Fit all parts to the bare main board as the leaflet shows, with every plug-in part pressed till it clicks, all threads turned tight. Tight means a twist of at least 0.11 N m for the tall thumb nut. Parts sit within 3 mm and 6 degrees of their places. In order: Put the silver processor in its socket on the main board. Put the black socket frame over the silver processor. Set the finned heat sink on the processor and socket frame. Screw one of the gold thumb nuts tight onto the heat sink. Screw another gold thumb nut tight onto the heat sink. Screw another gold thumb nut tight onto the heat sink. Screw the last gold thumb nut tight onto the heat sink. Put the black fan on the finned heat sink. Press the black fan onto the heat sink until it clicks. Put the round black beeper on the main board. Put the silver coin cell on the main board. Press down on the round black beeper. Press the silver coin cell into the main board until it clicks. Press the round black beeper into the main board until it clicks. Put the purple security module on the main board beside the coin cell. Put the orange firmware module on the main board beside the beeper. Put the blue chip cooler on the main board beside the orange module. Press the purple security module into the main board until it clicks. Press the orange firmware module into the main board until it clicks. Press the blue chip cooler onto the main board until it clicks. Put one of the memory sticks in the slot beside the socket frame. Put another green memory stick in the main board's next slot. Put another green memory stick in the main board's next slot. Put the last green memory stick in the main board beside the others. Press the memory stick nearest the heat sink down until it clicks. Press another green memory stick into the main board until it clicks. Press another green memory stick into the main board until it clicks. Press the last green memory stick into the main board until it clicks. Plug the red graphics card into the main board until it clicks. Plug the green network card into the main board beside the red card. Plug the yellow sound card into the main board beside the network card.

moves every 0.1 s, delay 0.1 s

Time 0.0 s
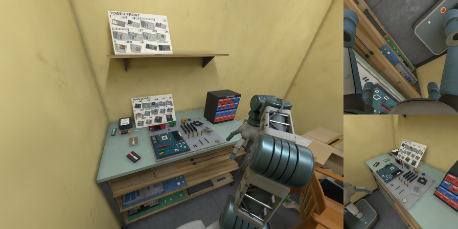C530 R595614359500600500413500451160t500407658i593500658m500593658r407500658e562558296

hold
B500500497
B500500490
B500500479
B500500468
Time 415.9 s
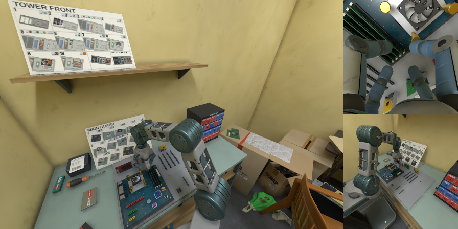C530 R458657370500600500446500584045t500468657i532500658m500532657r467500658e513567329

R458487509501475501500
R451485511502470500500e465516512
R448484512502468500500e460516513
R451485511502470500500e461514510
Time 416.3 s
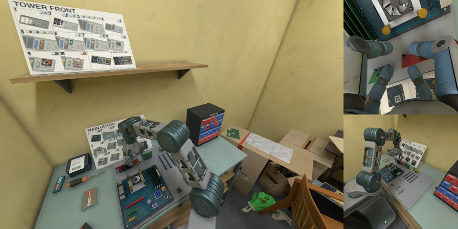C530 R437651375499600501415498553042t500469658i531500657m500531657r469500657e497573335

R455487510502473500500
R467495507502480500500
R484505504501490501500
R496510501501497501500
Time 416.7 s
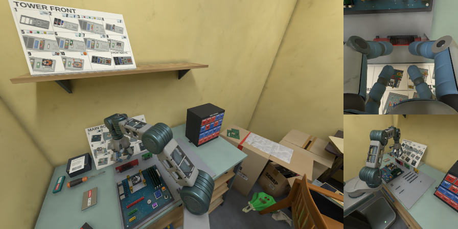C530 R423648378499600503404498526042t500469658i531500657m500531657r469500657e486577338

hold
hold
R500500500
hold
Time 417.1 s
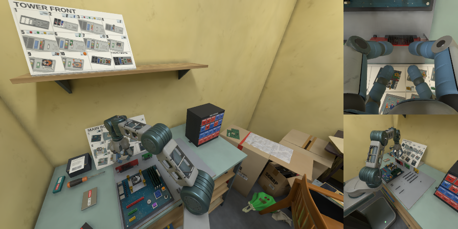C530 R423650378498600503404497526042t500469658i531500657m500531657r469500657e485578338

R500506500
R500516500
R500525500
R500530500
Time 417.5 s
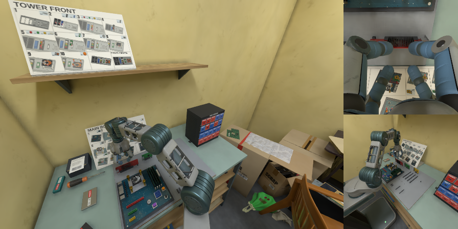C530 R423656378498600503404497526042t500469658i531500657m500531657r469500657e485579338

R500528500
R500524500
R500519500
R500516500
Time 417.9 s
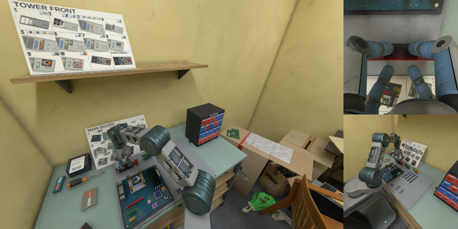C530 R423666378498600503404497526042t500469658i531500657m500531657r469500657e483582340

R500511500
hold
hold
hold
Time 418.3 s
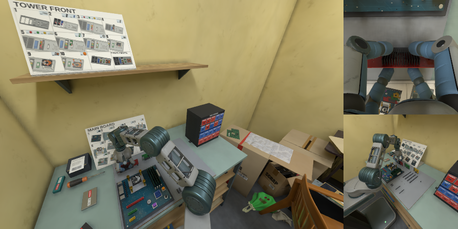C530 R423669378498600503404497526042t500469658i531500657m500531657r469500657e483583340

Rt500505500i495500500m500495500r505500500
hold
Rt500505500m500495500r505500500
Rt500505500i495500500m500495500r505500500
Rt500505500i495500500m500495500r505500500
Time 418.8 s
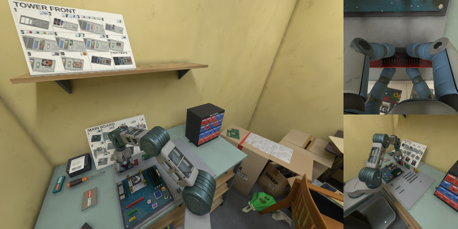C530 R423669378498600503404497526031t500475658i526500657m500526657r474500657e483583340

Rt500505500m500495500r505500500
Rt500505500i495500500m500495500r505500500
Rt500506500i495500500m500495500r505500500
Rt500500499i495500500m500499500r501500500
Rt500508496i489500495m500488495r512500495
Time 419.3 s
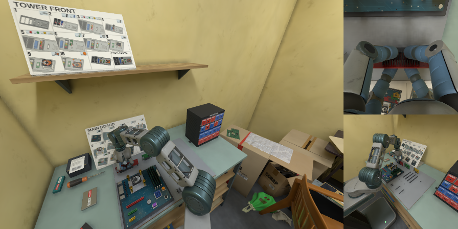C530 R423669378498600503404497526022t500480658i520500658m500521658r479500658e483583340

R500501500t500523485i468500478m500466477r534500477
Rt500535475i453500458m500451457r549500457
Rt500537471i450500451m500449450r551500450
Rt500536473i452500453m500450451r550500451
R500496500r550500452
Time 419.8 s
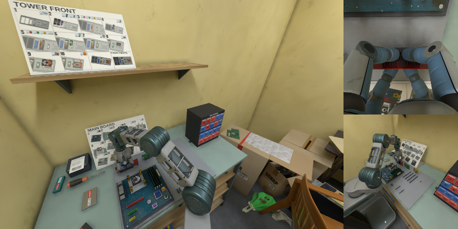C530 R423669378498600503404497526015t500484655i516500656m500518656r482500656e483583340

R500491500t500535474
R500484500
R500478500
R501471498e504494497
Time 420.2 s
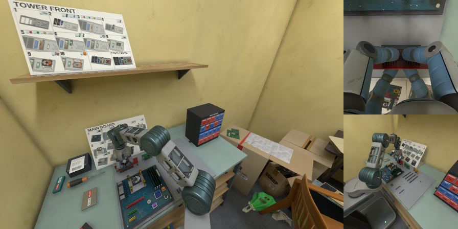C530 R423664378498600503404497526015t500484655i516500656m500518656r482500656e484581339

R503467496
R508467488
R514471475500500499500
R521479462499500499500
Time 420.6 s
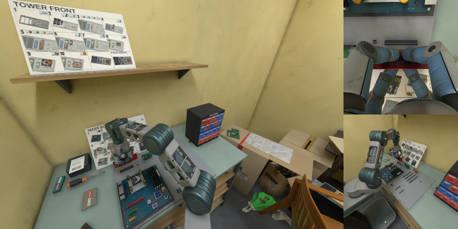C530 R426650372498600504404497526015t500484655i516500656m500518656r482500656e490575334

R526488455
R529495451498500499500
R530497449
R529497449498499499500
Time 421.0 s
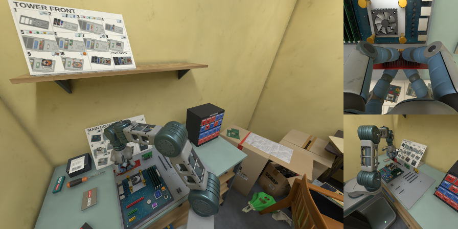C530 R436647355499600502404498526015t500484655i516500656m500518656r482500656e500568327

R530496449498499499500
R529499451
R527505454498500499500
R521515464e517498487
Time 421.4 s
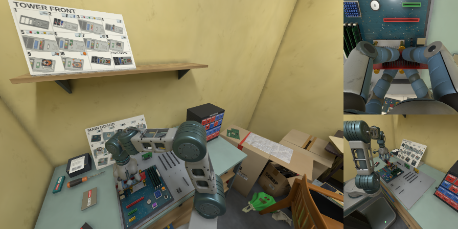C530 R449647332499600501403499525015t500484655i516500656m500518656r482500656e517561315

R511527480e503504493
R504531493499500499500
R500527499
R500517500
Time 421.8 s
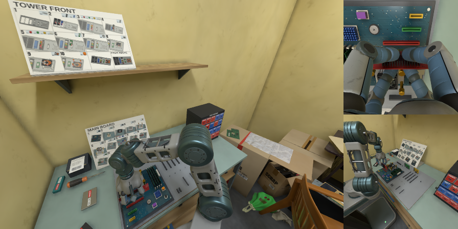C530 R453657326500600500403500525015t500484655i516500656m500518656r482500656e518562313

Rt500534475m499450451r550500451
hold
hold
R501504500501500501500
R501507499502500501500
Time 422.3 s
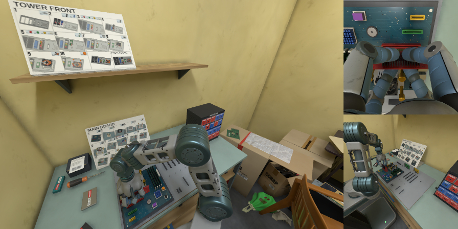C530 R452660326500600500403500525015t500484655i516500656m500518656r482500656e516563314

R501508499502500501500
R500507499
R500507499
R500506500
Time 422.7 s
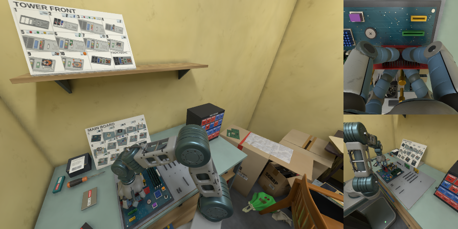C530 R453663326499600502403498525015t500484655i516500656m500518656r482500656e515563313

R500504500
hold
hold
hold
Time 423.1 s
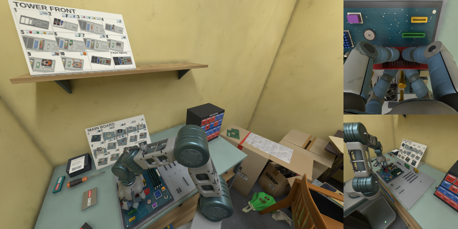C530 R453665326499600502403498525015t500484655i516500656m500518656r482500656e515563313

R500503501
R500505501
R500507501
R500510501
R500513501t500535473m500451452r549500452
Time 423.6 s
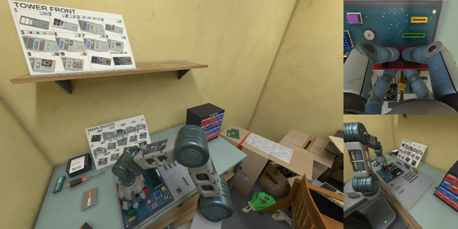C530 R452665326498600502403498525015t500484655i516500656m500518656r482500656e514563314

R500516501
R500517501
R499518501
hold
R498501501500500500500
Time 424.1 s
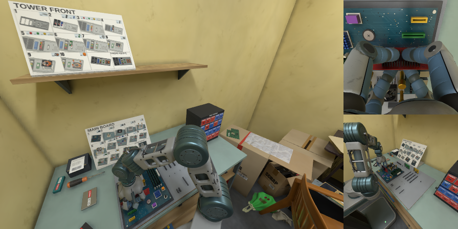C530 R452666326498600502403497525015t500484655i516500655m500517656r482500656e514564314

hold
hold
hold
hold
